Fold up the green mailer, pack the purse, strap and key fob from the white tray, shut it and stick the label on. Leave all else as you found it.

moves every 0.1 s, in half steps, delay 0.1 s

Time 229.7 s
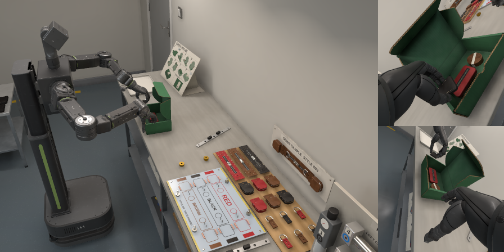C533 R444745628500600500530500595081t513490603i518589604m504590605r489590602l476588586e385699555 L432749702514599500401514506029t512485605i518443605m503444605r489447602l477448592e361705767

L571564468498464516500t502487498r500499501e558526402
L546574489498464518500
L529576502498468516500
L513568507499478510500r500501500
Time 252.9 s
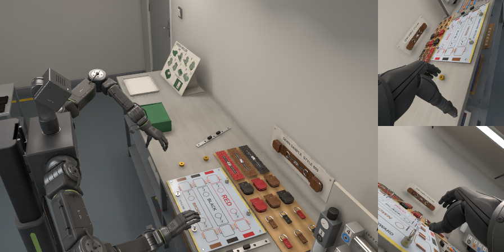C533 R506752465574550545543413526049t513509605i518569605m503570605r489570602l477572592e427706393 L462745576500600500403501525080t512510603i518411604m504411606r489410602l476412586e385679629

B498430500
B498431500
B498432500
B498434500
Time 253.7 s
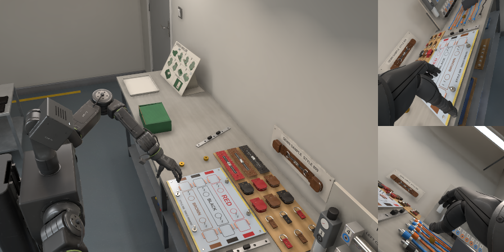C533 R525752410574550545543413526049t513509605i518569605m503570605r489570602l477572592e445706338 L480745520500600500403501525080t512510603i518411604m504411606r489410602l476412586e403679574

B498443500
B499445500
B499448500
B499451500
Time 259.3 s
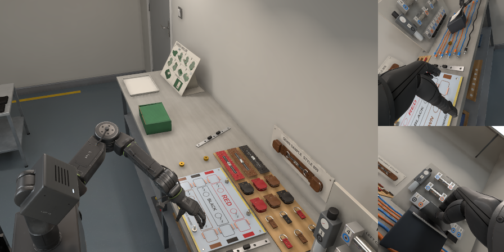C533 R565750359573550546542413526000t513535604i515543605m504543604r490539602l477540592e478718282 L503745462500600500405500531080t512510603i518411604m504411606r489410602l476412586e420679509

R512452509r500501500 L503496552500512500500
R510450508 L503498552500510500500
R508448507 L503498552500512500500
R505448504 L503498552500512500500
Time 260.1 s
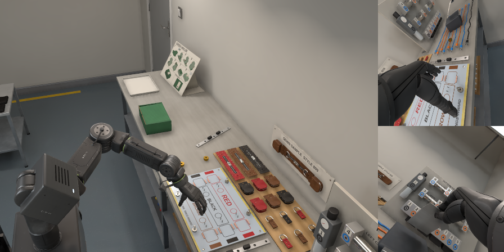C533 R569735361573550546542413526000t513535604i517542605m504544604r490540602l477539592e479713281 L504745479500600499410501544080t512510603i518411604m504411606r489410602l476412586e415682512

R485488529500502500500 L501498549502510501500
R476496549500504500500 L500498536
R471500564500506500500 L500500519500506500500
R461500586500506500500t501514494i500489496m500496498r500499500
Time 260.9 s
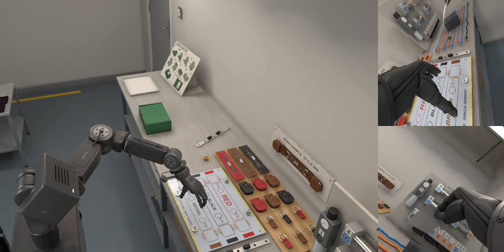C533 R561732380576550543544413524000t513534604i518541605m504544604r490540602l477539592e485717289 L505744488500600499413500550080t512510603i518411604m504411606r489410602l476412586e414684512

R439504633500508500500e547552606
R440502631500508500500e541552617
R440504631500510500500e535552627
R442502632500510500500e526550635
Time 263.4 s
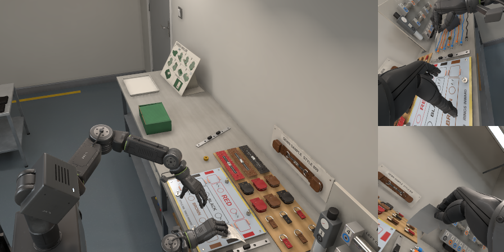C533 R533734446581550530547413518000t513534604i519541605m503543604r490539601l477539592e485747353 L505744488500600499413500550080t512510603i518411604m504411606r489410602l476412586e414684512

B500509500
B500513500
B499517500
B499521499
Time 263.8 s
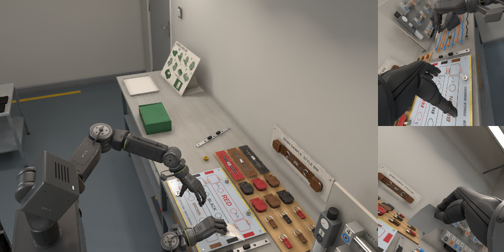C533 R532734449581550530547413518000t513534604i519541605m503543604r490539601l477539592e484747356 L504744491500600499413500550080t512510603i518411604m504411606r489410602l476412586e413684515

Rt502515494 B499525499
B499528500
B499531500
B499535499
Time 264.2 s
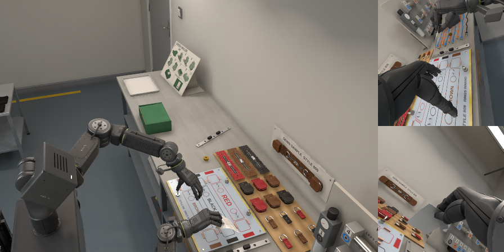C533 R528734458581550530547413518000t513534604i519541605m503543604r490539601l477539592e480747366 L500744501500600499413500550080t512510603i518411604m504411606r489410602l476412586e409684525

B499539499
B499542500
B498544500
B498547499
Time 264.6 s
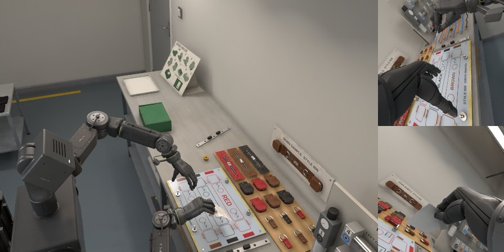C533 R522734473581550530547413518000t513534604i519541605m503543604r490539601l477539592e474747381 L494744516500600499414500550080t512510603i518411604m504411606r489410602l476412586e403684540

B498550499
R499498497 B499553499
B498556499
B498558499
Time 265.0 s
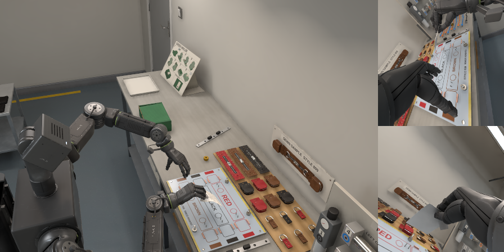C533 R514734492582550529547413517000t513534604i519541605m503543604r490539601l477539592e466747400 L487744535500600499414500550080t512510603i518411604m504411606r489410602l476412586e396684560

B498559499
B498561499
B498563499
B498565499
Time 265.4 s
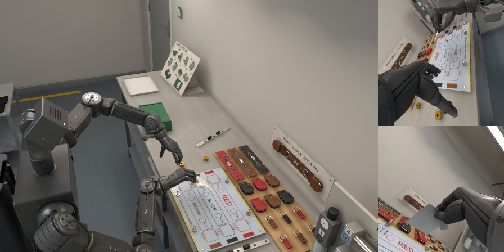C533 R505734516582550529547413517000t513534604i519541605m503543604r490539601l477539592e456747424 L478744559500600499414500551080t512510603i518411604m504411606r489410602l476412586e387684584

B498566499
B498567499
B498568499
B498568499
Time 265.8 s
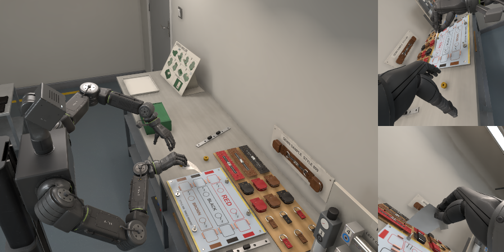C533 R495734542582550529547413517000t513534604i519541605m503543604r490539601l477539592e446747450 L468744585500600499414500551080t512510603i518411604m504411606r489410602l476412586e377684610

B498568499
B498569499
B498569499
B498569499
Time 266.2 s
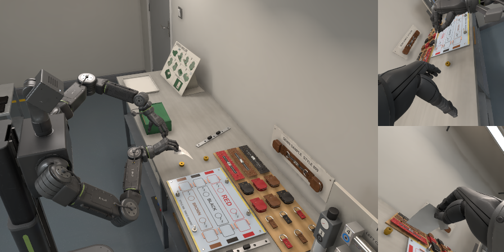C533 R485734569582550529547413517000t513534604i519541605m503543604r490539601l477539592e435747478 L458744612500600499414500551080t512510603i518411604m504411606r489410602l476412586e367684638

B497568499
B497567499
B498566499
B498565499
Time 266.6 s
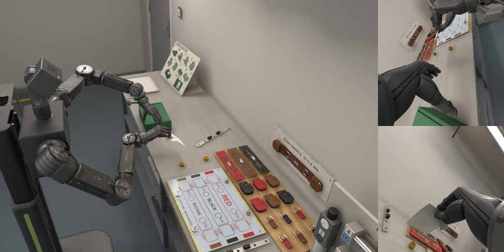C533 R474734597582550528547413517000t513534604i519541605m503543604r490539601l477539592e424747505 L447744640500600499414500552080t512510603i518411604m504411606r489410602l476412586e357684665

B498564499
B498563499
Rm501494497 B499561499
B498558500
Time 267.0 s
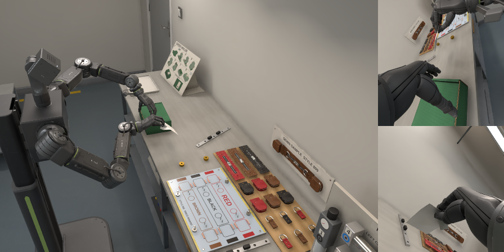C533 R465734622582550528547413517000t513534604i519541605m503543604r490539601l477539592e415747530 L438744665500600499414500552080t512510603i518411604m504411606r489410602l476412586e347684691

B498556500
B498554499
B499552499
B498549499
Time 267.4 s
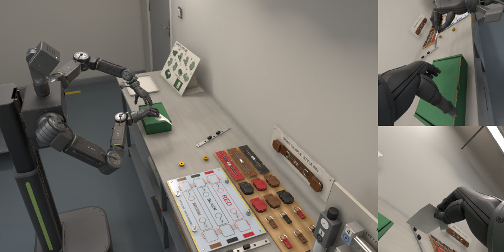C533 R456734645582550528547413517000t514534604i519541605m504543604r490539601l477539592e406747553 L429744688500600499415500552080t512510603i518411604m504411606r489410602l476412586e339684714

B498546499
B499543499
B499540500
B499537500
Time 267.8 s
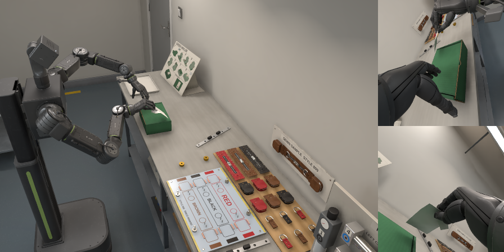C533 R449734664582550528547413517000t514534604i519541605m504543604r490539601l477539592e399747572 L422744707500600499415500552080t512510603i518411604m504411606r489410602l476412586e332684733

B499533499
B499530499
B499526500
B499523500
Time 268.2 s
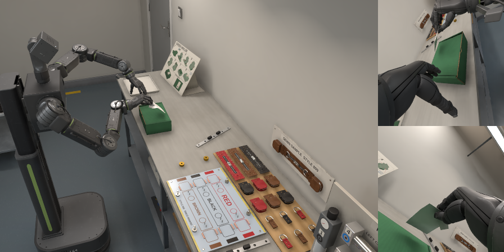C533 R444734677582550527547413516000t514534604i519541605m504543604r490539601l477539592e394747586 L418744720500600499415500552080t512510603i518411604m504411606r489410602l476412586e328684747

B499519500
B500515499
Rt503515494m499494496 B500511500
B500508500
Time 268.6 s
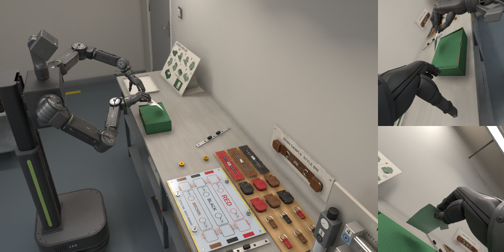C533 R441734685582550527547413516000t514534604i519541605m504543604r490539601l477539592e391747593 L415744728500600499415501552080t512510603i518411604m504411606r489410602l476412586e325684755

hold
hold
hold
hold
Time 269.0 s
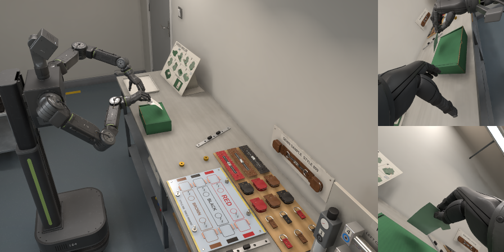C533 R441734687582550527547413516000t514534604i519542605m503542603r490539601l477539592e390747595 L414744730500600499415500552080t512510603i518411604m504411606r489410602l476412586e324684756

hold
hold
hold
Rt501516493i498491496
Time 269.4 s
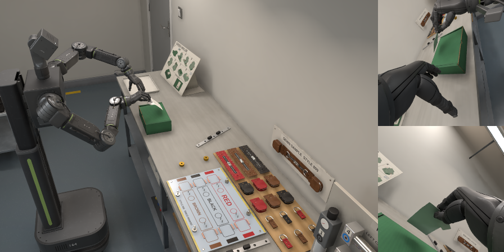C533 R441734687582550527547413516000t514534604i519542605m503542603r490539601l477539592e390747596 L414744730500600499415500552080t512510603i518411604m504411606r489410602l476412586e324684756

hold
hold
hold
R506512496t501514494i498489496 L522498478499508502500
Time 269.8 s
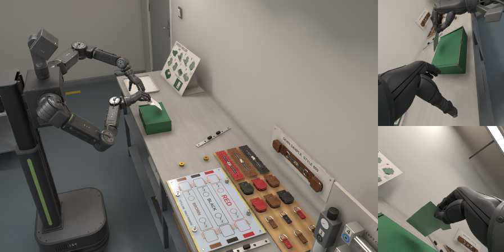C533 R441734687582550527547413516000t514534604i519543606m503542603r490539601l477539592e390747596 L414744730500600499415500552080t512510603i518411604m504411606r489410602l476412586e324684756

R513528492 L545498458499516504500
R516538490502502501500 L566500442498522506500
R512542489 L574500436498524506500
R499538489 L572500433496524505500
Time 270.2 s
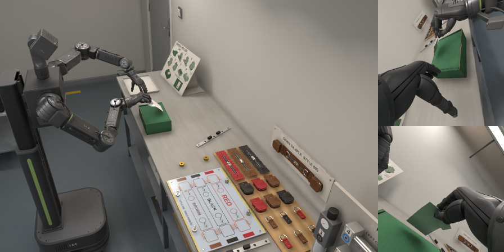C533 R442738686582550527547413516000t514534604i520542605m503542603r490539601l477539592e390748595 L420744725498600499419499558080t512510603i518411604m504411606r489410602l476412586e332685754

R489536490 L572498433497524503500e595512447
R480532489 L572498433497524503500e596512439
R480530491t500515494m501496498 L574498434499524504500
R482530492 L574498434499524504500
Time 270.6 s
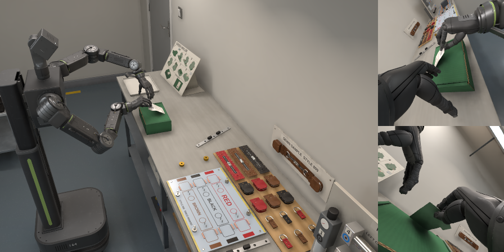C533 R442744685582550527548413515000t515534604i520542605m503542603r490539601l477539592e388750593 L432744715495600497427498569080t512510603i518411604m504411606r489410602l476412586e347687746

R484528492 L574498434499524504500
R484526492 L572500433496524505500
R484526492 L567504438497524503500
L540524450
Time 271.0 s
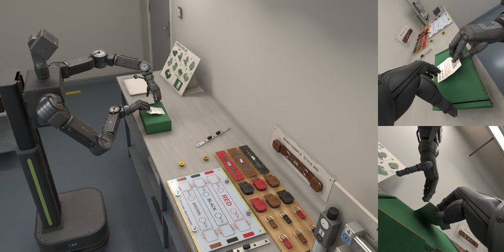C533 R439749684582550527548413515000t514534604i520542605m503542603r490539601l477539592e385752592 L445744705491600497438497578080t512510603i518411604m504411606r489410602l476412586e363690732

L511544468500508500500
R496502499 L490552484
L485548495
L488540498500500500500
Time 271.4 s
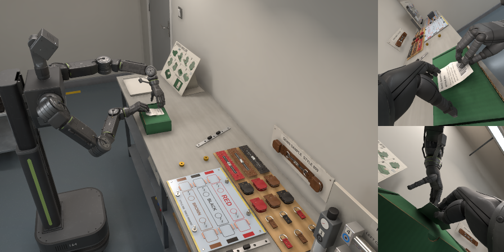C533 R438751683582550527548413515000t514534604i520542605m503542603r490539601l477539592e384753592 L449750698490599497444497583080t512510603i518411604m504411606r489410602l476412586e369696723

Rt499515493i496489495 L492530497
L495518496
hold
Rt501515494i502491497m501495497
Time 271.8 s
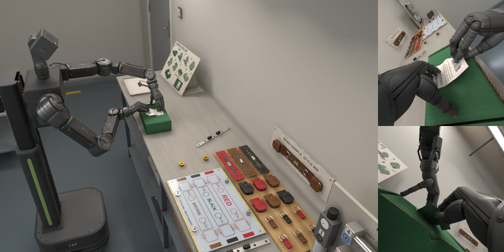C533 R438751684582550527548413515000t513534604i515542605m503543603r490539601l477539592e384753592 L448755698490599496444497583080t512510603i518411604m504410605r489410602l476412586e369699724

hold
hold
Rt500508497i500495498m500497498 Lm499500501
Rt499500500i498499500m499500500
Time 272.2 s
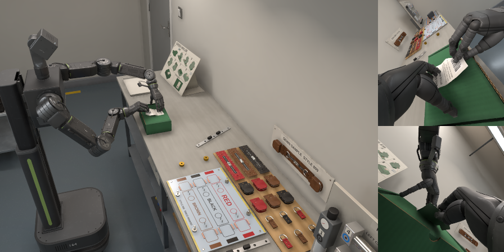C533 R438751684582550527547413515000t513534604i517542605m503543603r490539601l477539592e384753592 L448755698491599496444498583080t512510603i518411604m504410605r489410602l476412586e368699724

Rt499499500i498501500m500501500r500501500l500501500
Rt499498500i498501500m500502500r500502500l500502500
Rt500498500i499503500m500502500r500503500l500503500
Rt500497500i499503500m500503500r500504500l499504500
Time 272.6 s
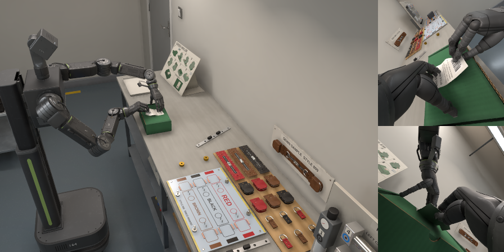C533 R438751684582550527547413515000t513532604i515543605m503544603r490540601l477540592e384753592 L448755698491599496444498583080t512510603i518411604m503410605r489410602l476412586e368699724

Rt500491500i499512500m500508501r500509500l499511501
Rt500490500i501511500m500508501l499512501
Rt500490500i502508500r500508501l500510500
Rt500493500m500503501r500507501 Lm499500501
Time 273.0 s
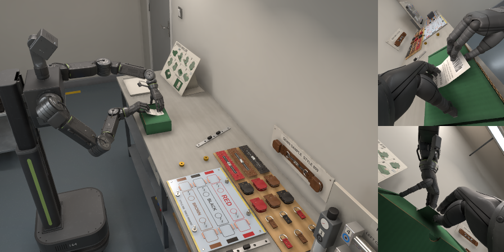C533 R438751684582550527548413515014t513525604i514552605m503551604r490548601l476549593e384753592 L448755698491599496444498583080t512510603i518411604m503410605r489410602l476412586e368699724

Ri502500500l501504499
Rt499498500
hold
Rt499501500i501500500
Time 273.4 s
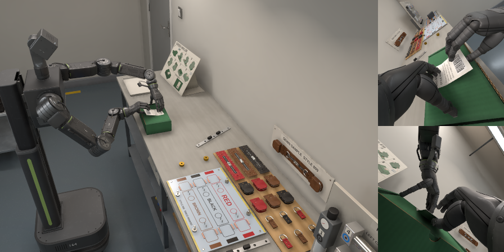C533 R438751684582550527547413515023t513518604i517554605m503554605r489554602l477556592e384753592 L448755698491599496444498583080t512510603i518411604m503411605r489410602l476412586e368699724

Rt499502500
Rt500503500
hold
Rt500503500
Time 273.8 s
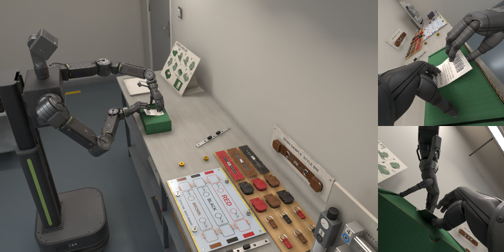C533 R438751684582550527547413515022t512520604i518554605m503554605r489555602l477556592e384753592 L448755698491600496444498583080t512510603i518411604m503410605r489410602l476412586e368699724

Rt499500500i500502500m500503500r500502500l500502500
R487500494
R472502489t500498500r500502500l500502500
R461502485t500497500i500503500m500502500r500503500l500503500e479520487 Lm499500501
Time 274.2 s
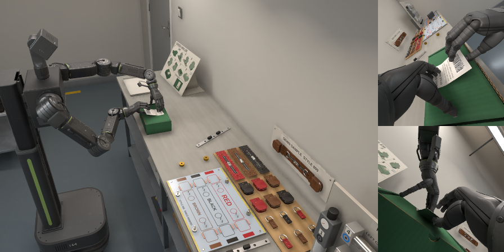C533 R438751683582550527548413515022t513521604i518556605m503556605r489556602l477558592e384753592 L448755698491599496444498583080t512510603i518411604m503410605r489410602l476412586e368699724

R457500484i500501500r500501500l500501500e473524487 Le508496490
R468498483499498502500t500497500i500504500m500504500r500504500l500504500e478520484
R480498479499496504500t500501500i500501500m500502500r500501500l500502500
R492496468496492507500t500495500i500507500m500507500r500507500l500507500e492508460 L492496497m498501501
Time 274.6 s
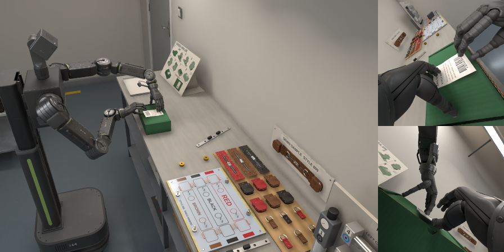C533 R431752681582550527548414516027t512518604i518558605m503558605r489558602l477560592e381756589 L448755698491599496444498583080t512510603i518411604m504410605r489410602l476412586e369698724

R500494454494486513500t501500500i500501500m501501500r500501500l500501500e492506441 L485480495
R509490434492480518500t500494500i500506500m501506500r500506500l500506500e500498416 L473474491
R512484418491474522500t500499500i500502500m500502500r500502500e515480391 L462476487m500501500
R512482411486470525500t500494500i500506500m500506500r500506500l500506500e531458380 L453488482m501500499
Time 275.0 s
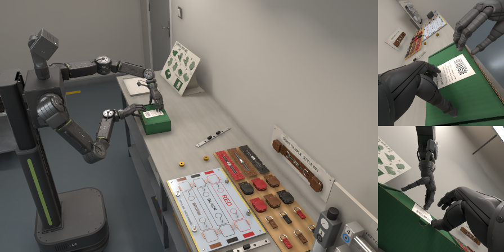C533 R431751675577556531552417522034t513516604i518562605m504563605r489563602l477565592e379757581 L446753698490599497444497583080t512510603i518411604m502411606r489410602l476412586e367696727

R515482415480468527500t500499500i500501500m500502500r500502500l500505500e543438382 L455496483
R519484424476468528500t500494500i500505500m500505500r500505500e550422392 L466508489
R519486435472466527500t500499500i500501500m500501500r500501500l500503500 L481516494
R519488441470466526500t500494500i500506500m500505500r500505500l500503500 L491520497
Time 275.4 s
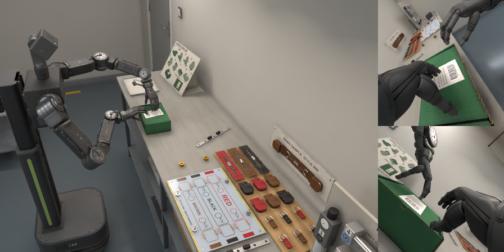C533 R433749661561570537558429539042t513512604i518567606m504567605r489567602l477572592e385749562 L440752695490599497444497583080t512510603i518411604m503411605r489410602l476412586e362693733

R521488444468468525500t500498500i500501500m500501500r500501500 L494520498
R521488444468468525500t500494500i500506500m500505500r500506500 L494508498
R520490446468468525500t500497500i500501500m500501500r500501500l500502499 L491492497
R520490446470468526500t500494500i500506500m500506500r500506500l500503499 L483482494
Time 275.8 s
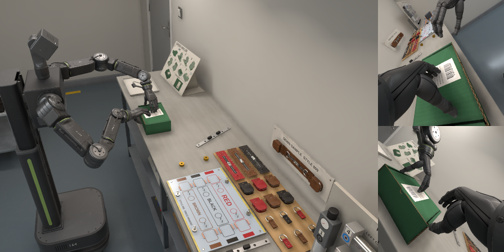C533 R436748652544584533558446561051t512508605i518571606m503571605r489571602l477575592e393733549 L439755695490599497444497583080t512510603i518411604m503411605r489410602l476412586e362694733

R520490446470468526500i500503500m500501500r500501500l500502499 L477476492
R518488445470468526500t500494500i500507500m500507500r500507500l500504498 L468480489
R520488446470468526500t500495500m500502500r500502500l500502499 L461488489
R519488447470468526500t500494500i500506500m500507500r500507500l500505498 L460496487
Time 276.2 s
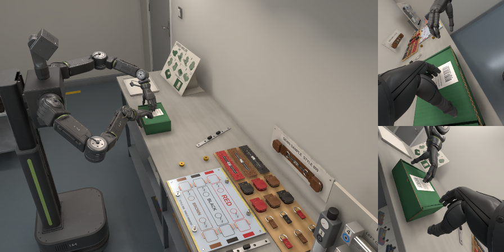C533 R440747643526594524551466579061t512502605i518576606m503575605r489576602l477577591e397718541 L436752694490599497444497583080t512510603i518411604m503411605r489410602l476412586e360692736

R519490447470468526500t500495500m500503500r500503500l500502499 L465502491
R519490449468466525500t500495500i500505500m500508500r500508500l500505498 L475510492
R518490451468466525500t500493499i500507499m500509500r500507500l500506497 L484516497
R513492462477474520500m500508500 L492520497
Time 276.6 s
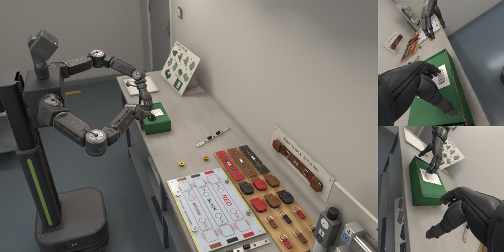C533 R443746633510599510540487591075t512495605i518583606m503581605r489582602l477582589e399708540 L431753692490599497444497583080t512510603i518411604m503411605r489410602l476412586e356691739

R505494478485484512500r500505500l500503498 L496520499e506508496
L496508499e506502496
L496492499e501494498
Re504500506 L494480498e501488498
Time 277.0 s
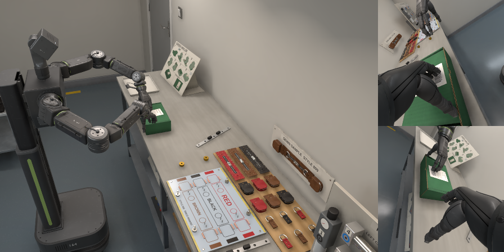C533 R444745628500600500529500596081t512490603i518588605m503589606r489590602l477585587e401706542 L430755692490599497444497583080t512510603i518411604m503411605r489410602l476412586e356692739

L496472501
L494472506
L489476513501496498500
L482482528501492498500
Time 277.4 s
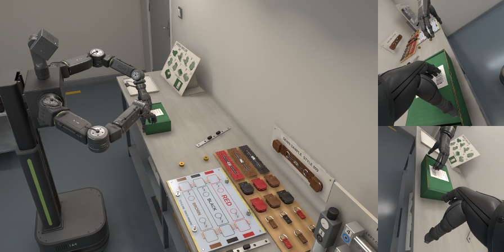C533 R444745628500600500529500596081t512490603i518588605m503589606r489590602l477585587e401705542 L429752692490599497444496583080t512510603i518411604m503411605r489410602l476412586e356690740

L475488544501488496500
L463488568502484494500
L454486588504480493500e429486548
L443484608504474493500e408482554
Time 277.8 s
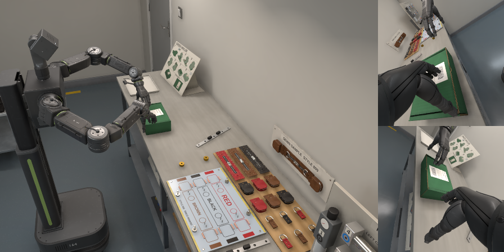C533 R444745628500600500529500596081t512490603i518588605m503589606r489590602l477585587e401705542 L426750698492600497439497579080t512510603i518411604m503411605r489410602l476412586e350688744

L437482620504470493500
L433480627505468491500
L430480629505468491500
L443484601504474493500
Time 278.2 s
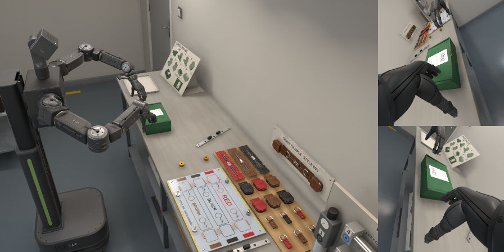C533 R444745628500600500529500596081t512490603i518588605m503589606r489590602l477585587e401705542 L417747717497600499427499569080t512510603i518411604m503411605r489410602l476412586e333686753

L465492560
L486496525
hold
L498498499500500500500
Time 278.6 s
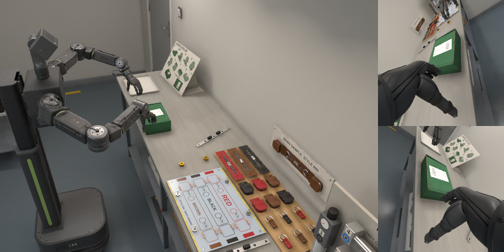C533 R444745629500600500529500596081t512490603i518588605m503589606r489590602l477585587e401705542 L410745730500600500420500560080t512510603i518411604m503411605r489410602l476412586e321686757

hold
hold
hold
hold
